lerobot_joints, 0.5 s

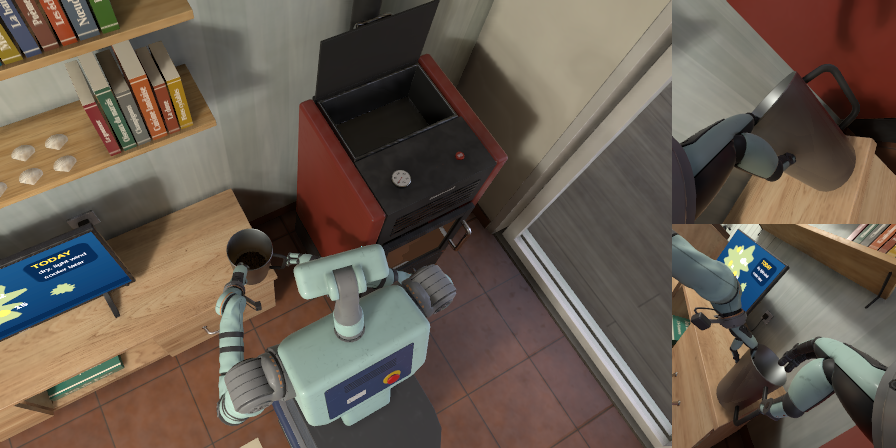R joints 17 28 -39 137 22 -69 44, 399 -31 274, 29 27 -92, 75 53 39, 50, tips 12 8 104, 20 70 105, 5 71 105. L joints 14 15 -17 103 33 -48 3, 503 113 133, 26 -15 -96, -83 48 -30, 0, tips 14 -37 101, 22 -45 104, 5 -46 104. Torso joints 125. Camera -91 245 1810, 33 -27 -90, -48 -87 8
{"right_j1.pos": 16.5, "right_j2.pos": 28.5, "right_j3.pos": -39.1, "right_j4.pos": 137.3, "right_j5.pos": 21.7, "right_j6.pos": -69.5, "right_j7.pos": 43.6, "right_grip.pos": 62, "right_thumb_x.pos": 12.4, "right_thumb_y.pos": 8.1, "right_thumb_z.pos": 104.4, "right_index_x.pos": 19.8, "right_index_y.pos": 70.5, "right_index_z.pos": 105.4, "right_middle_x.pos": 5.3, "right_middle_y.pos": 70.7, "right_middle_z.pos": 105.0, "left_j1.pos": 14.2, "left_j2.pos": 15.3, "left_j3.pos": -17.1, "left_j4.pos": 102.8, "left_j5.pos": 33.4, "left_j6.pos": -48.0, "left_j7.pos": 2.9, "left_grip.pos": 0, "left_thumb_x.pos": 13.7, "left_thumb_y.pos": -37.2, "left_thumb_z.pos": 100.8, "left_index_x.pos": 22.3, "left_index_y.pos": -45.2, "left_index_z.pos": 104.2, "left_middle_x.pos": 4.7, "left_middle_y.pos": -46.4, "left_middle_z.pos": 104.2, "t1.pos": 125.1}

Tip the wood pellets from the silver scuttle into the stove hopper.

{"right_j1.pos": 16.5, "right_j2.pos": 28.5, "right_j3.pos": -39.1, "right_j4.pos": 137.3, "right_j5.pos": 21.7, "right_j6.pos": -69.4, "right_j7.pos": 43.6, "right_grip.pos": 62, "right_thumb_x.pos": 12.3, "right_thumb_y.pos": 8.3, "right_thumb_z.pos": 104.3, "right_index_x.pos": 19.7, "right_index_y.pos": 70.6, "right_index_z.pos": 105.4, "right_middle_x.pos": 5.2, "right_middle_y.pos": 70.8, "right_middle_z.pos": 104.9, "left_j1.pos": 12.6, "left_j2.pos": 14.1, "left_j3.pos": -17.3, "left_j4.pos": 98.3, "left_j5.pos": 29.7, "left_j6.pos": -37.7, "left_j7.pos": -0.2, "left_grip.pos": 0, "left_thumb_x.pos": 16.8, "left_thumb_y.pos": -64.2, "left_thumb_z.pos": 82.8, "left_index_x.pos": 17.0, "left_index_y.pos": -33.4, "left_index_z.pos": 98.5, "left_middle_x.pos": 3.7, "left_middle_y.pos": -31.4, "left_middle_z.pos": 94.2, "t1.pos": 125.3}
